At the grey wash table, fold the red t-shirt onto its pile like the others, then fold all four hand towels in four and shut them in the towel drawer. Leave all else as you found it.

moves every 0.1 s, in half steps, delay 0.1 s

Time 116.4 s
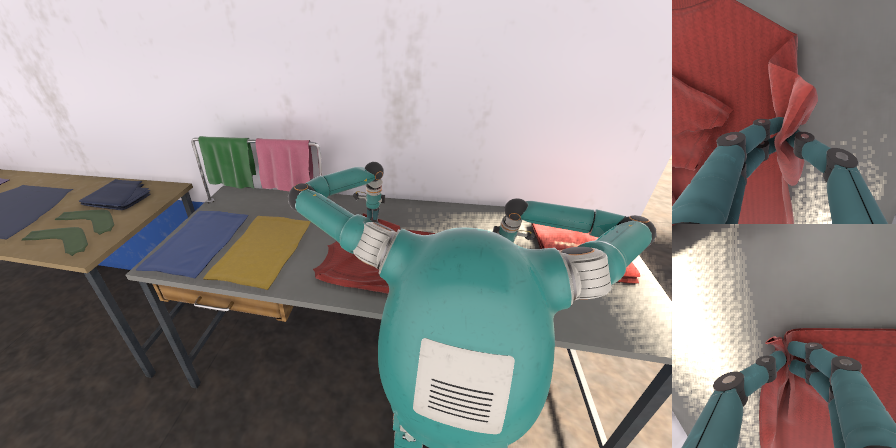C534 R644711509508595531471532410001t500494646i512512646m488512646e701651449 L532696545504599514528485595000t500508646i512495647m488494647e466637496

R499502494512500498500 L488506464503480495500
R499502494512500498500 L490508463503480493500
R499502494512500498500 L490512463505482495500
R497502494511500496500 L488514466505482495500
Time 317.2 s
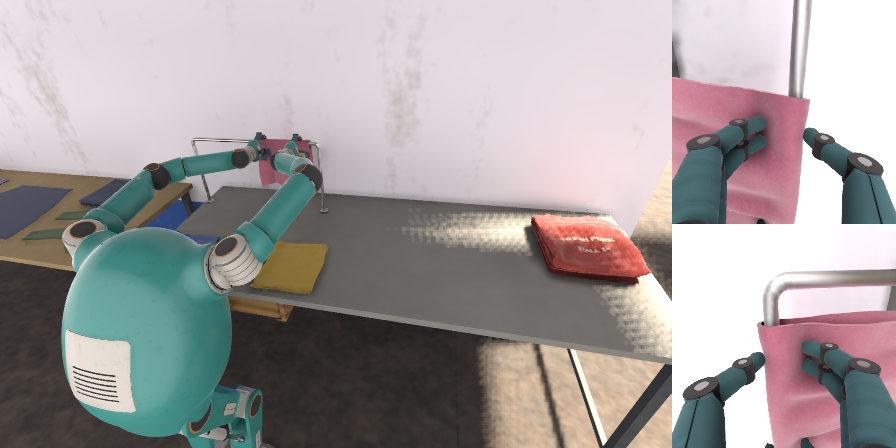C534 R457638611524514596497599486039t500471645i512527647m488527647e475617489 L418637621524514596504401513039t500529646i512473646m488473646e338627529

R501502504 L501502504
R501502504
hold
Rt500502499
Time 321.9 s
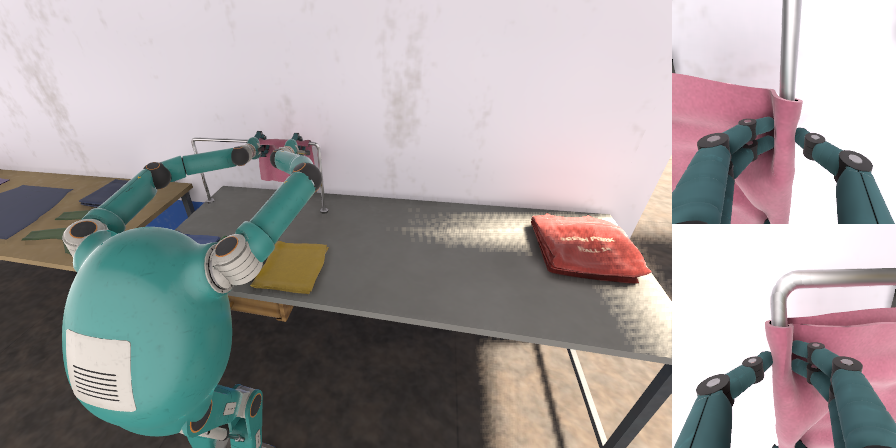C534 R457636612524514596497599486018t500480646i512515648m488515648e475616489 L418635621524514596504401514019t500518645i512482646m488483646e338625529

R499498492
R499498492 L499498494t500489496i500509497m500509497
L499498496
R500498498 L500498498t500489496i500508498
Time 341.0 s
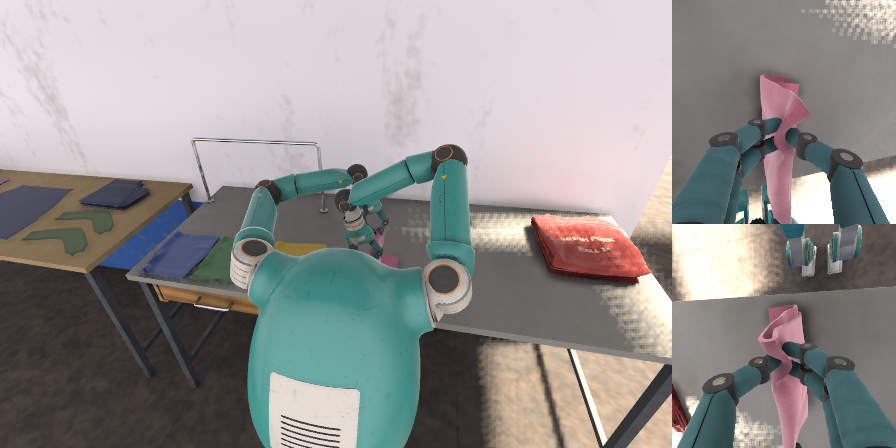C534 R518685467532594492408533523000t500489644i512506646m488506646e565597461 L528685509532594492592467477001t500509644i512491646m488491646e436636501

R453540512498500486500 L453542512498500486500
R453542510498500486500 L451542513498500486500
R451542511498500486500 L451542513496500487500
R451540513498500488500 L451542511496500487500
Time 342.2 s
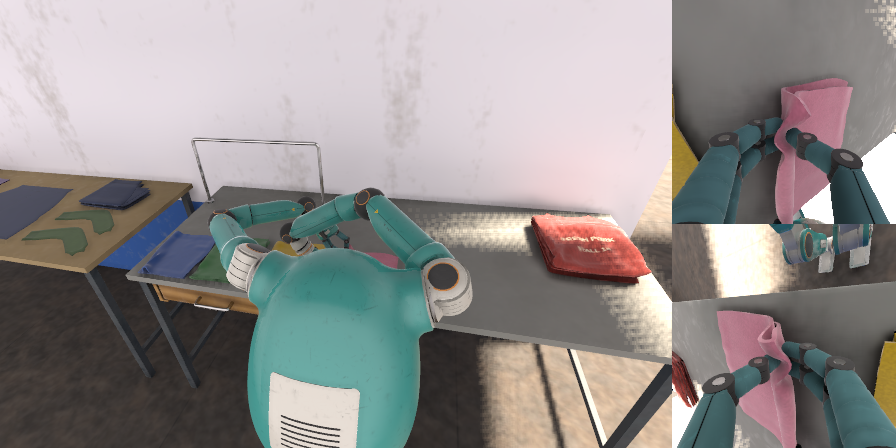C534 R489710475556581486421558519000t500488644i512506645m488506646e519628462 L499710516556581486579442480001t500510644i512491645m488491646e400653489

R490510504 L489510504500500498500
R496504503 L494504501
hold
Lt500490496
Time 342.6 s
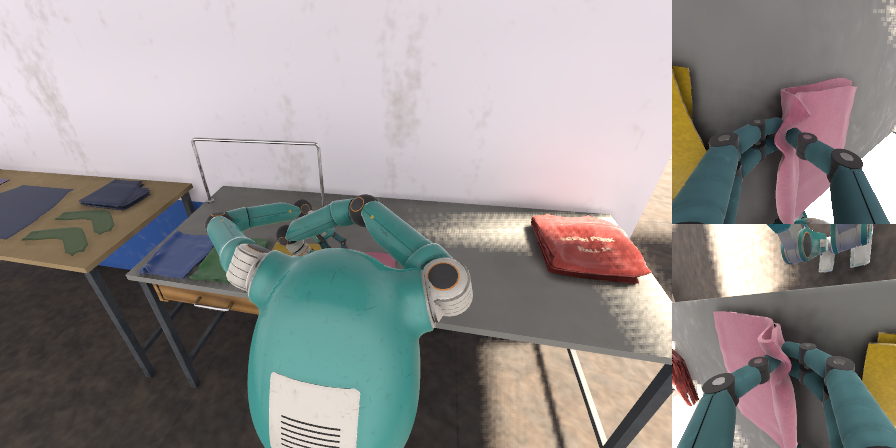C534 R487711475557581486421559520000t500488644i512506645m488506646e517630462 L497711517557581486579441481001t500510644i512491645m488491646e399654488

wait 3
Rt500508497i500493498m500493497 L502498500500500502500t500491496m500507497
R500500500500500502500t500506498i500495498m500494498 Lt500493497i500505498m500506498
R500500500501500504500t500505498i500496498m500495498 L500500500501500504500t500494497m500505498
R500498500501500506500t500504499i500499499m500499499 L498500500501500506500t500496498i500502499m500503499
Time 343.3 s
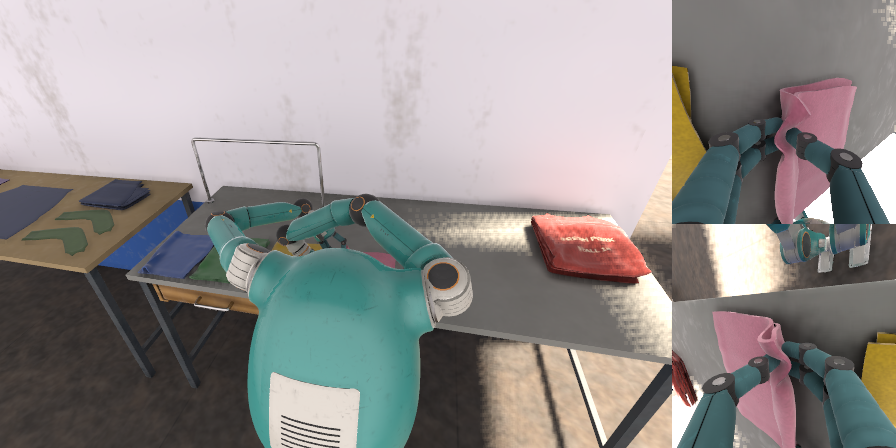C534 R487712475555582486420557520001t500488644i512506646m488506646e518629462 L497711517555582487580443480002t500510644i512491645m488491646e400654488

R500498500503500506500t500499500i500506500m500505500 L500498500501500506500t500503500i500496500m500496500
R500498500503500508500t500495501i500510501m500510501 L500498500501500508500t500507501i500493501m500493501
R498500500501500508500 L498500500501500508500t500508501i500493501m500493501
R498498500501500508500t500492501i500510500m500510500 L498500500501500508500t500509501i500492501m500492501
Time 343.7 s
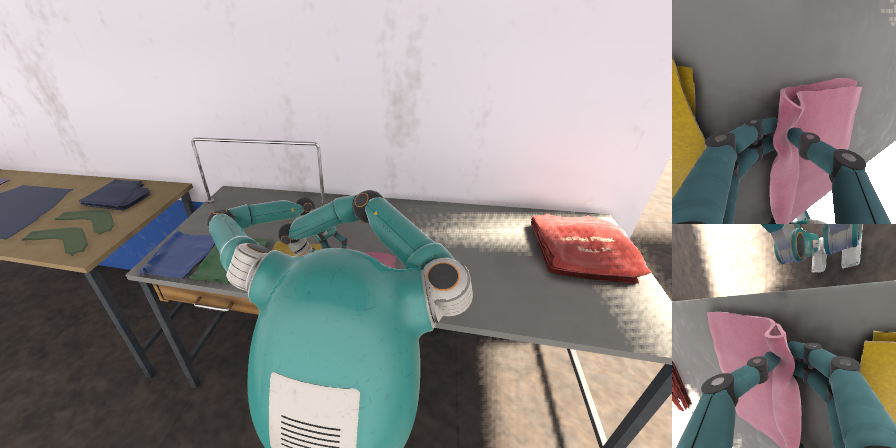C534 R487711475551585487418553521012t500484645i512514647m488514647e520627463 L497711517551585487583447480013t500515645i512486646m488486646e401652489

R498500500501500508500t500496500i500505500m500505500 L498500500501500508500
R498500500501500506500t500494500i500506500m500507500 L498498500503500506500t500506500i500494500m500494500
R498500500501500508500i500504500 L498498500503500508500m500496500
R496498501504500513500t500496500i500504500m500504500e521478504 L496500503502500514500t500503500i500496500m500496500
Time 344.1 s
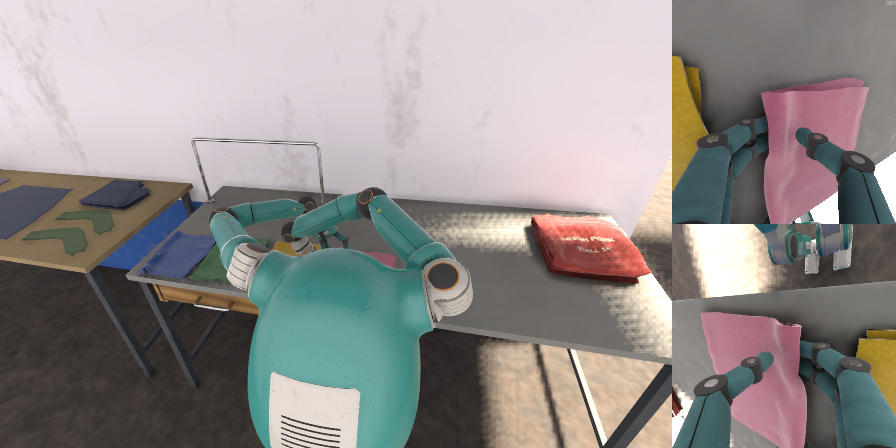C534 R486711475546588488415548521026t500478645i512521647m488521647e523626464 L497711517546588489585452479027t500523645i512479647m488479647e402651490

R494498503505500519500 L494500503503500520500i500498500m500498500
R490500504506500523500 L490500502506500523500
R487502504504500524500t500499500i500501500m500501500 L486500502506500523500t500501500i500499500m500499500
R483500505504500524500i500501500 L483500505506500523500
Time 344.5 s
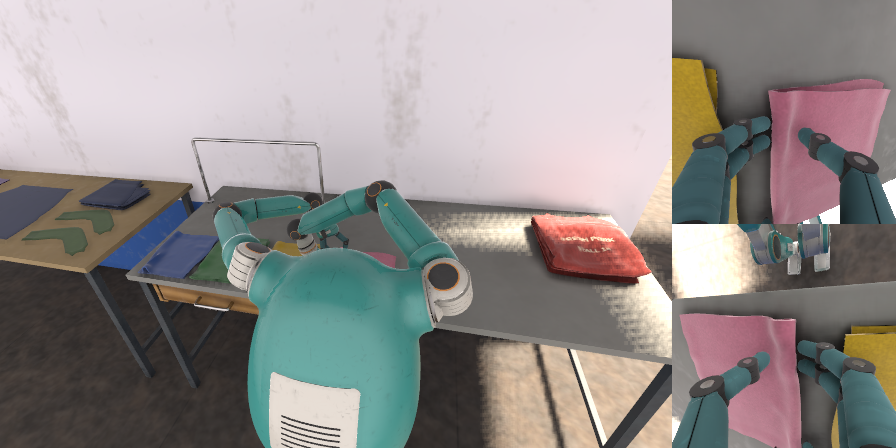C534 R483711476529595493407530523030t500476645i512523647m488523647e530621466 L493711518529595493593470477031t500525645i512477647m488477647e407648493

R481500505506500523500t500499500i500501500m500501500 L481500505506500525500t500501500i500499500
R480500503506500521500 L482500503504500524500
R481500505505500519500t500499500i500501500m500501500 L480500503503500520500t500501500i500499500m500499500
R477500506505500517500t500499500i500501500m500501500e511496502 L479500506505500515500
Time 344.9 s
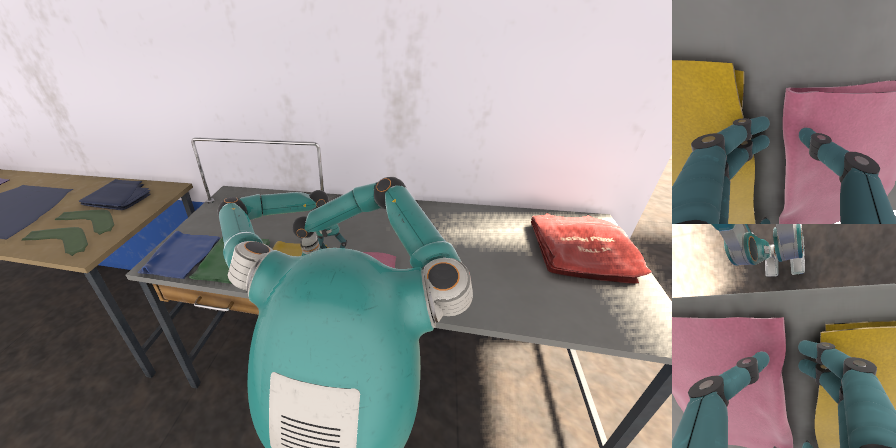C534 R479712477514599497404514524032t500475645i512524647m488524647e536620468 L489712519513599497596486476032t500525645i512476647m488476647e410645495

R475498506503500516500t500499500i500502500m500502500e508496501 L477496506504500513500t500501500i500499500m500498500
R479498506502500514500t500499500i500501500e508496501 L478496504502500514500i500499500
R485496505502500514500t500498500i500502500m500502500 L483496505502500514500t500502500i500498500
R490486504501498508500 L487488504
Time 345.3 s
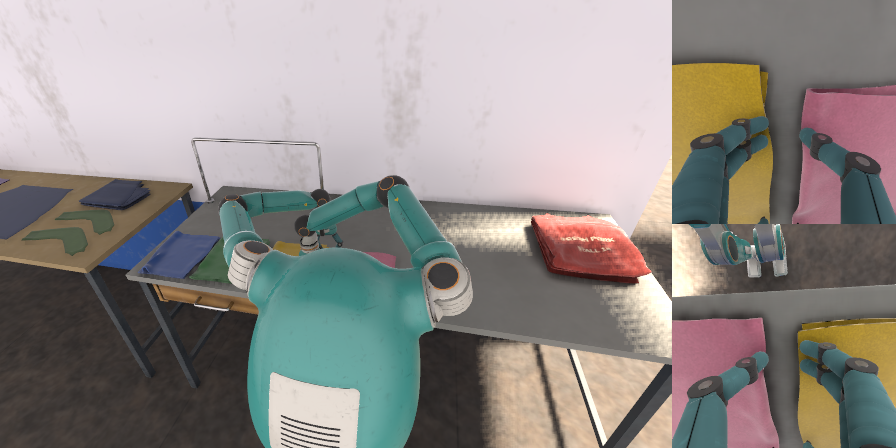C534 R474711478504600499403505524035t500474645i512525647m488526647e537619468 L484711520504600499597495476035t500526645i512475647m488474647e412643495

R494474503t500498500i500502500m500502500 L489474506500498502500t500502500i500498500m500498500
R494464503500496500500 L489462506500496500500
R497456505t500498500 L491454506500496500500t500501500i500498500
R499456506502494500500t500499500i500501500 L497456505500494500500t500501500i500499500
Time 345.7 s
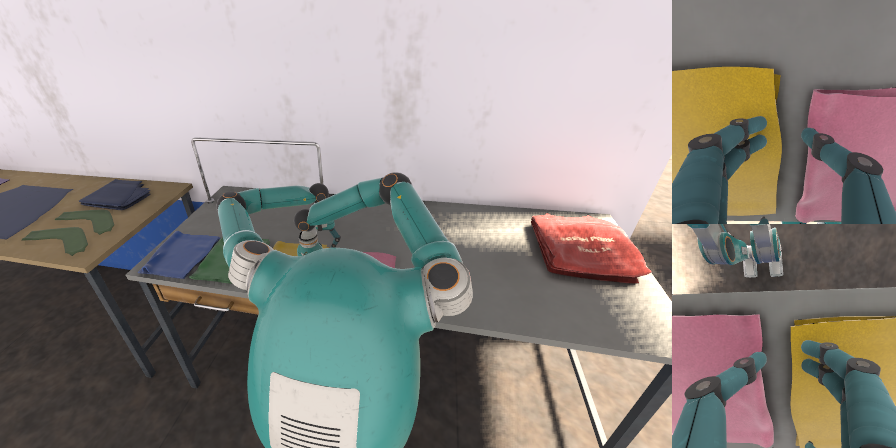C534 R473702480503600499402503521039t500471645i512527647m488528647e539616467 L482702522504600499598496479039t500528645i512472647m488473647e410639494

R503462506500488498500 L499464506500488500500
R513468504499480496500 L499468508500480498500
R523472504501472496500e516478497 L502470510501472496500
R535472504501470494500 L504472510501470494500
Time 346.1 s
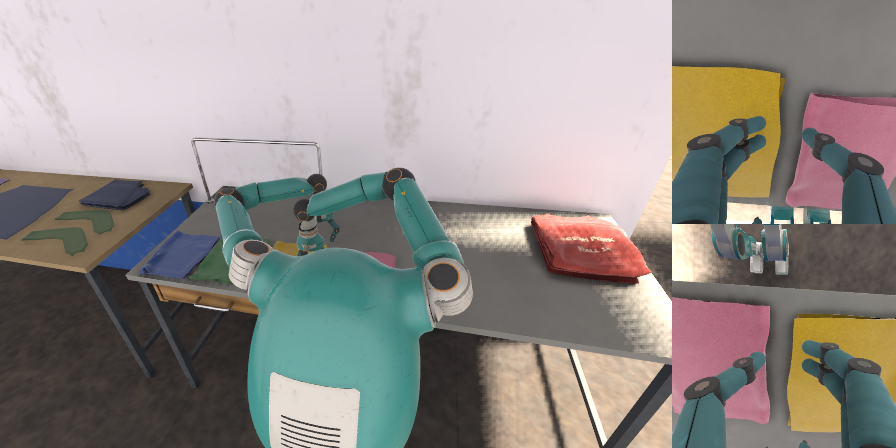C534 R477695481506600501400506504040t500471645i512528647m488528647e541612467 L482695524506600501600494496039t500529645i512472647m488473647e409636494

R547472502501470494500 L504474510501470494500
R557476500499468494500 L504476510501468496500
R563476501499470494500 L506476511501468496500
R567480502501470494500e560478494 L504480510501470494500
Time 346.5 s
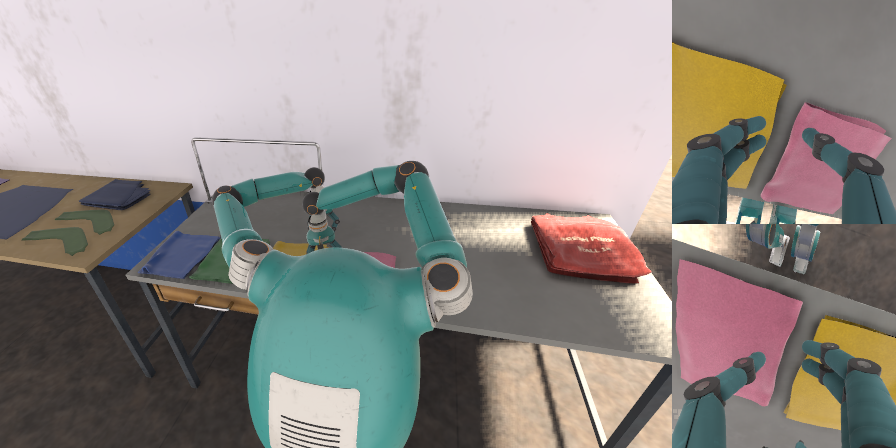C534 R488690481509600502402510484040t500471645i512528647m488528647e552608466 L483690526509600503598491517039t500529645i512472647m488473647e409634494

R567484502501470496500e559480492 L503484508501470494500
R567486502499470494500e561486491 L503486506499470496500
R568490504499468494500e557490490 L503490506499470496500
R564496507501468494500 L504494501503468495500e495490497
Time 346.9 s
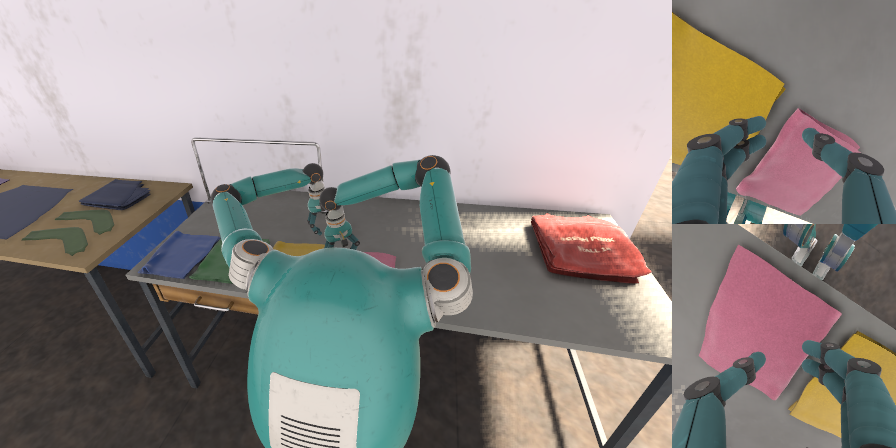C534 R505687482512599506410513458040t500471645i512528647m488528647e565604464 L484687527512599506590486542039t500529645i512472647m488473647e408632493

R562500507503468495500 L503500495503466495500
R561498510503466495500 L505498493504466497500
R563502511503464495500 L508504488504464497500
R566500515505464495500 L512502486506464497500
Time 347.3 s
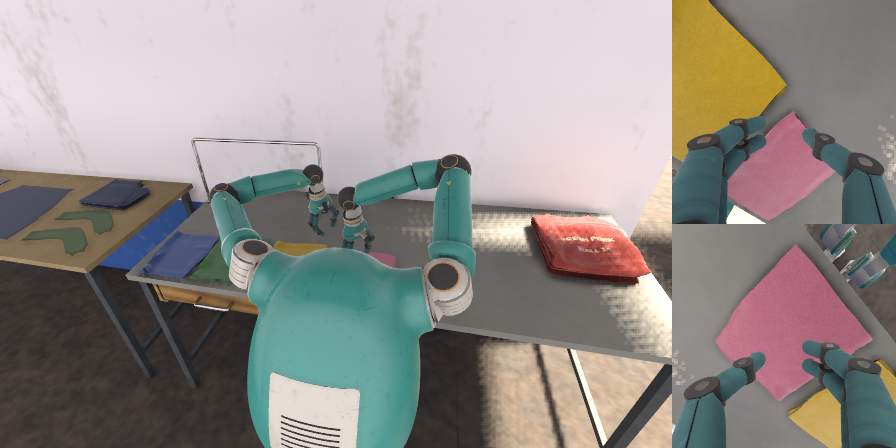C534 R519687485512598512425517436040t500471645i512528647m488528647e578604462 L485687525512598512575483564039t500529645i512472647m488473647e407631493

R566500515503464495500 L511502480504464497500
R566502515503464495500 L512500476503464495500
R568504519504466497500e560500469 L514502475503464495500
R569504521504466497500e559504467 L516504473504464497500
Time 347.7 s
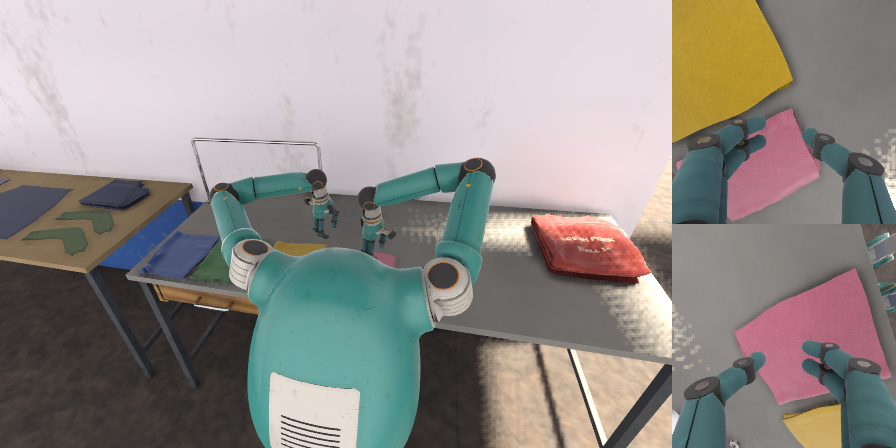C534 R532687488511598517443520420040t500471645i512528647m488528647e592605456 L488687521511598518557479580039t500529645i512472647m488473647e408631493

R571502520505464495500e559508465 L517506469504466497500
R569504521505466495500 L517506467504466497500
R563506522504470497500 L513506469504468497500
R552508517502474498500 L512506474504474497500e515494505
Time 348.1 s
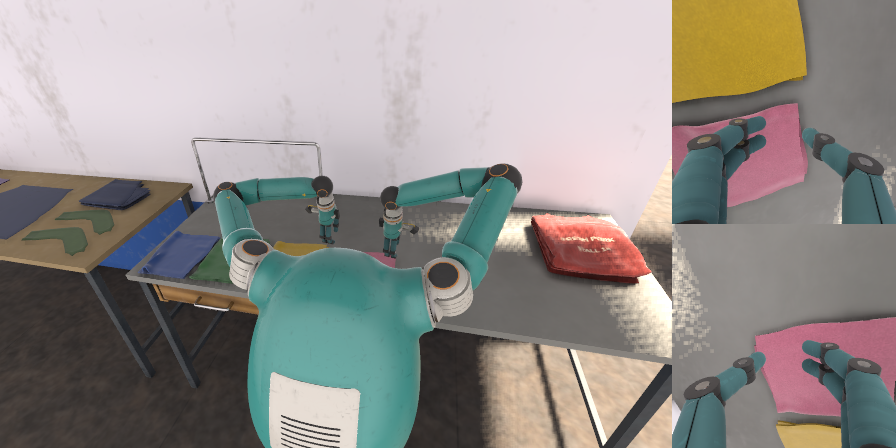C534 R547688493508597523465524409040t500471645i512528647m488528647e605607448 L491688514508597523534475591039t500529645i512472647m488473647e411631494

R541504513504480497500 L510504478502480498500
R528502509502486498500 L507502484502486500500
R515502505500492498500 L503504491500492500500
R507500503 L501502496
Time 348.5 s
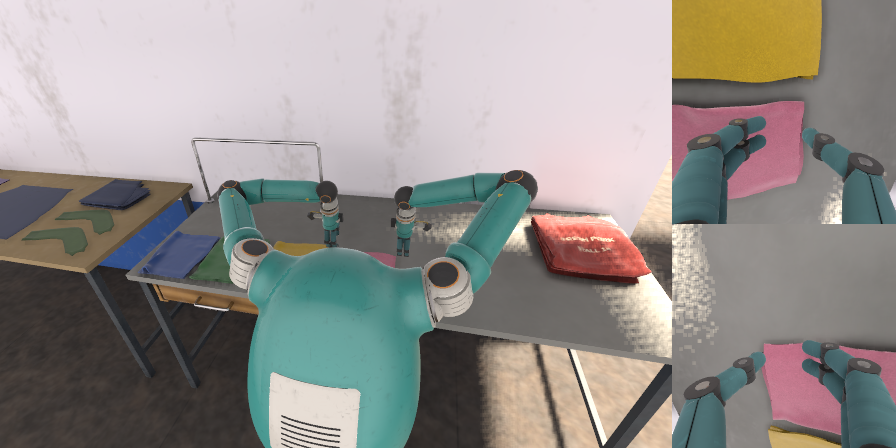C534 R553689495507597525477525406040t500471645i512528647m488528647e610609444 L493689510506597525523474594039t500529645i512472647m488473647e414630495

hold
R500500500
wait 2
B500501500
B499503500
B498505500
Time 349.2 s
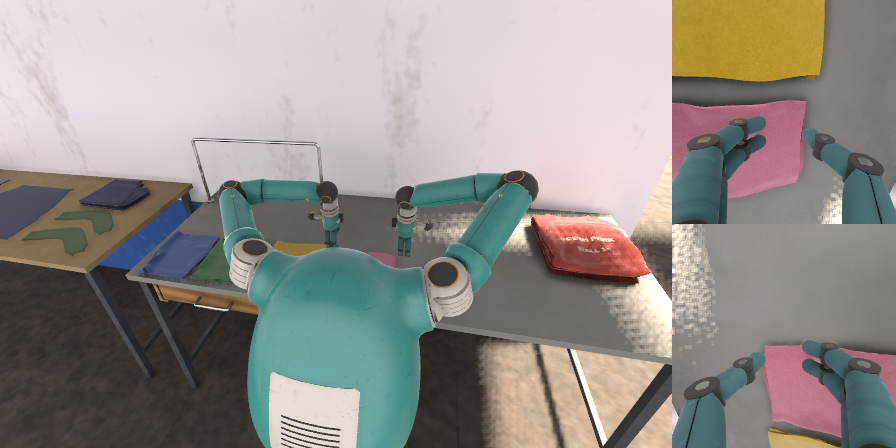C534 R553689495507597525477526406040t500471645i512528647m488528647e610609444 L492689510506597525523474594039t500529645i512472647m488473647e413631495

B498507500
B497509500
B497511500
B496513500
